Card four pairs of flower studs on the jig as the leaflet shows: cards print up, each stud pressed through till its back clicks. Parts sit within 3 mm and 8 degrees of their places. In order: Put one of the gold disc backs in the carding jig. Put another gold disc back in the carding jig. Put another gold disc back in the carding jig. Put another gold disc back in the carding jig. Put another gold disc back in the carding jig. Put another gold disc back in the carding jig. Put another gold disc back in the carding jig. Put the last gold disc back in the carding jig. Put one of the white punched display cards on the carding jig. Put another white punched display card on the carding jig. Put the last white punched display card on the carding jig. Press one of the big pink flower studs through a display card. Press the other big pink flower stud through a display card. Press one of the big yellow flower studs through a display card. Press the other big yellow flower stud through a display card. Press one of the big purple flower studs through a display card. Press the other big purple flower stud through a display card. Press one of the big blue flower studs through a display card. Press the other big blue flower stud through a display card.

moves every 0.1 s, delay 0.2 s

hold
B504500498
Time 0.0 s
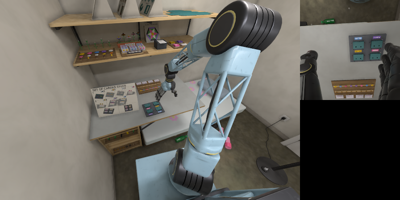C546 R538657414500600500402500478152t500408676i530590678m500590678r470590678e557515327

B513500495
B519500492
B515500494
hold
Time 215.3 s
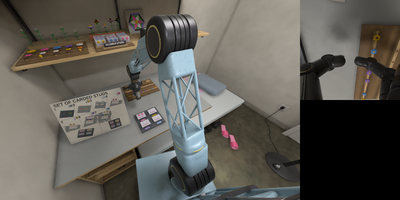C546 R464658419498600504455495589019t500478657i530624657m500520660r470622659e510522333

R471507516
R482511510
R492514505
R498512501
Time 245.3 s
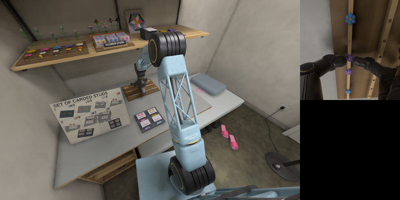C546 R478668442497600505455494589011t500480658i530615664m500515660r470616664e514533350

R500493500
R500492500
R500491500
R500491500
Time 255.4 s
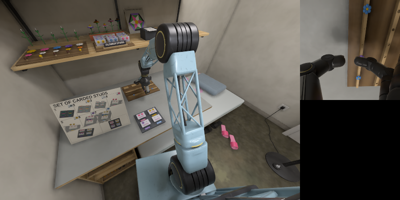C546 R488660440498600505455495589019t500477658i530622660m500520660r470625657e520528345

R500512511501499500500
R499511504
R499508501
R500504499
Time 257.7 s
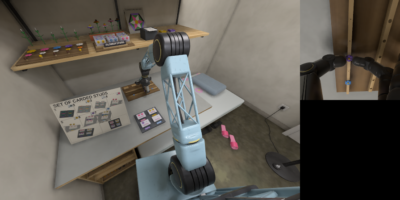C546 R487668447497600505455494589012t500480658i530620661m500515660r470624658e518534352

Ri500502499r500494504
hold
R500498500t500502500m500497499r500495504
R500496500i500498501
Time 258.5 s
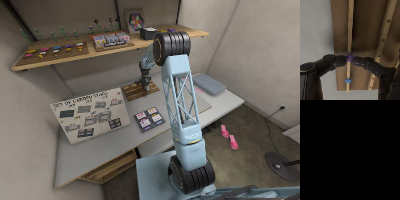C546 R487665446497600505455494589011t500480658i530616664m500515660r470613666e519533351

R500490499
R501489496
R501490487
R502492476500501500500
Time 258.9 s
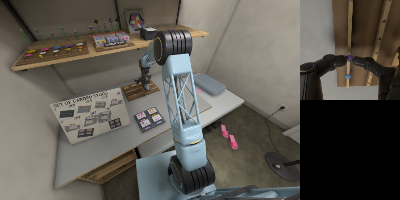C546 R488661446497600505455494589011t500480658i530614665m500515660r470613666e519531349

R502494464
R503495457
R503496452
R503496450
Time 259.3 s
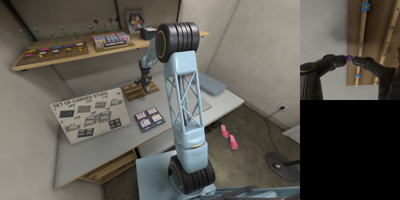C546 R488659434497600506455494589011t500480658i530614665m500515660r470613666e520525342

R503497448499501500500
R503497448
R503498449
R503499449
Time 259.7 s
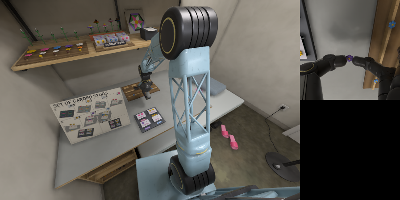C546 R489657413497600506456493590011t500480658i530614665m500515660r470613666e522515328

R504500449499501500500
R503501449
R503502449
R503503449
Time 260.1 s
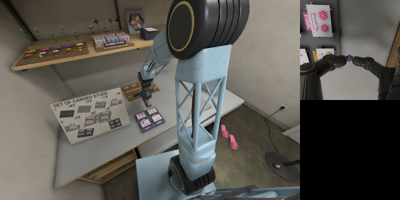C546 R490657388497600506457493590011t500480658i530614665m500515660r470613666e526507309

R503503450
R503503452499501500500
R502503459
R502504467
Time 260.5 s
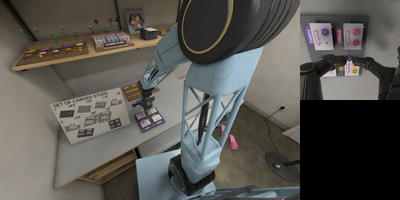C546 R492659367497600506457493590011t500480658i530614665m500515660r470613666e530503295

R501507478
R501509486
R501508494
R501506498
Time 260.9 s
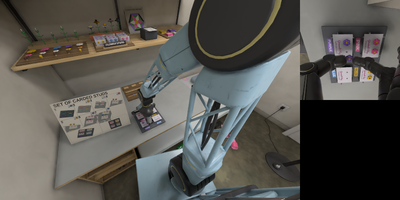C546 R492661356497600506457493590011t500480658i530614665m500515660r470613666e531502290

R500503500
hold
R500500501
hold
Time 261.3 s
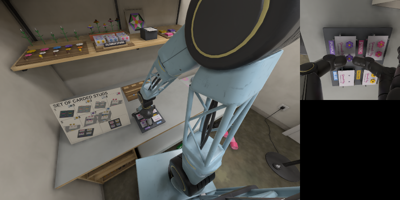C546 R492663355497600506457494590011t500480658i530614665m500515660r470613666e530502292

hold
hold
R500501499
R500502499500499500500
R500502499
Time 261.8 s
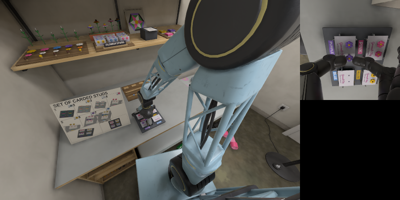C546 R492663355497600506457494590011t500480658i530614665m500515660r470613666e530502292

R500502500
hold
hold
hold
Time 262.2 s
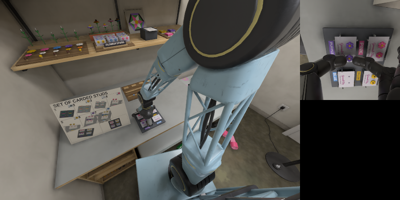C546 R492664355497600506457494590011t500480658i530614665m500515660r470613666e530502293

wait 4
R500501500
R500502500
R500503500
R500503500
R500503500
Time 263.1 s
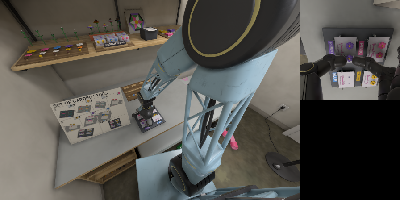C546 R492665355497600506457494590011t500480658i530614665m500515660r470613666e529502293

hold
R501500500
hold
hold
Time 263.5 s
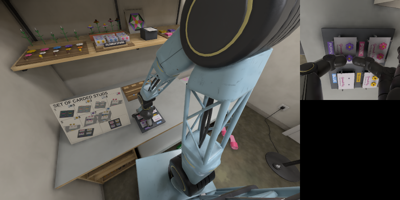C546 R492666355497600506457494590011t500480658i530614665m500515660r470613666e529502294

R500501500t500503498i500497502m500496498r500498501
R500502500i500495504r500496502
R500503500i500493505m500495498r500495503
R500503500i500493504r500494504
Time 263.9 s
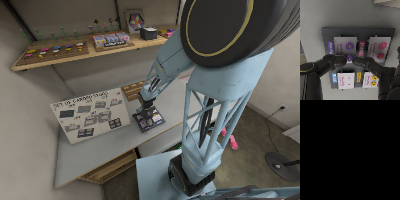C546 R492666355497600506457494590011t500481658i530613666m500515660r470612667e529503295

R500503500i500496502r500495503
R500504500i500497501r500496503
R500504500
R500505500i500498501r500498501
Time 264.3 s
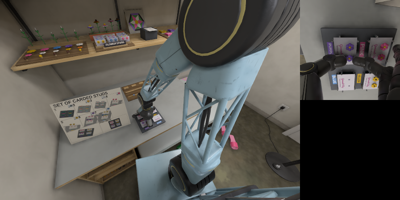C546 R492667355497600505457494590011t500481658i530605671m500515660r470606670e528503296

R500506500
R500506500
R501507500
hold
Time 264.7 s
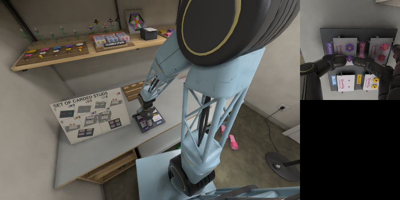C546 R492668356497600506457494590012t500480657i530604672m500515659r470603672e528503297

R500500500
hold
hold
hold
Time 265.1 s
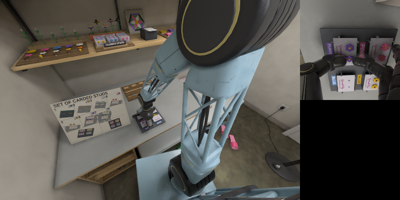C546 R492667355497600506457494590011t500480657i530603672m500515660r470603672e528503296

hold
hold
hold
R501500499t500503499m500496498
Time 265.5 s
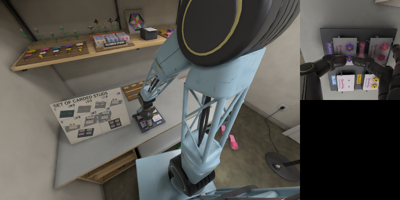C546 R492667356497600506457494590011t500480658i530603672m500515660r470603672e528503296

R501499499t500501500m500499500
Rt500499500m500501500
hold
Rt500498500
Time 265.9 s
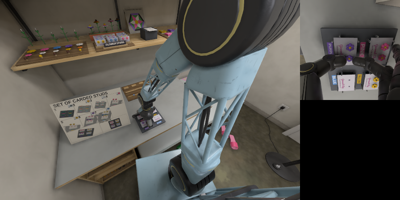C546 R492667355497600506457494590011t500480658i530603672m500515660r470603672e528503296

Rt500497500i500505497m500504500r500505497
Rt500498500i500512492m500504500r500513492
Ri500514491r500515490
R500499500i500512492r500514490
R500495500i500509493r500510492
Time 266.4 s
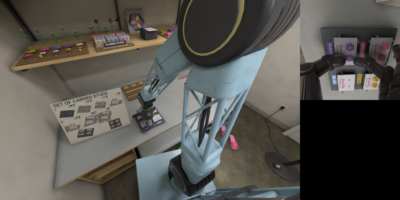C546 R492667355497600506457494590018t500478658i530610668m500519660r470611668e528503296

R499489501i500508494r500507494
R499483506
R498480512
R495484526500499500500r500501499
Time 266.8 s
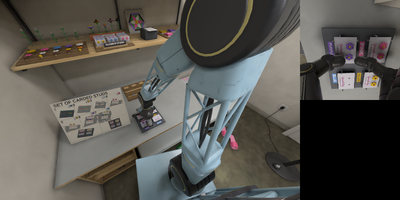C546 R492665355497600506457494590019t500477658i530621660m500520660r470622659e529502293

R492491538
R490496547499499500500
R489496548500499500500
R486497548
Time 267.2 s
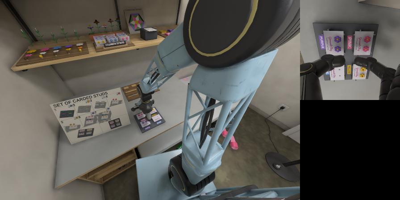C546 R490658368497600505456494589019t500477658i530624657m500520660r470624657e528504299

R484498548501499500500
R483500548
R481500547
R479501546
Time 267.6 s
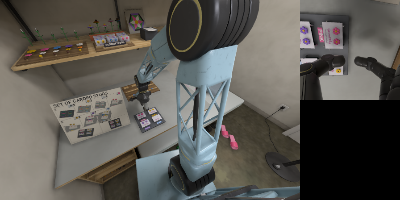C546 R484657389497600505454494589019t500477658i530624657m500520660r470624657e523509313

R478502545
R476503544
R474503542
R473503541
